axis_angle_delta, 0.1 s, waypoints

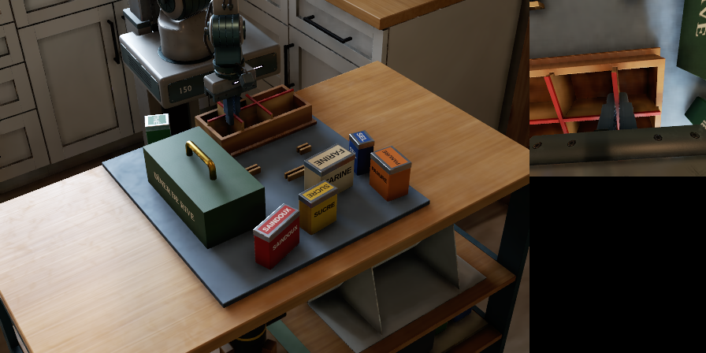R 401 -49 74, 0 0 -100, 7 -100 0, 4. Base. Camera 1726 -684 1015, -70 38 -60, 49 87 -3

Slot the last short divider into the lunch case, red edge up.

position: -0.1 0.0 -1.0; rotation: -0.26 0.96 -0.14 0.7; gripper: 0.0
base: 0.0 0.0 0.1
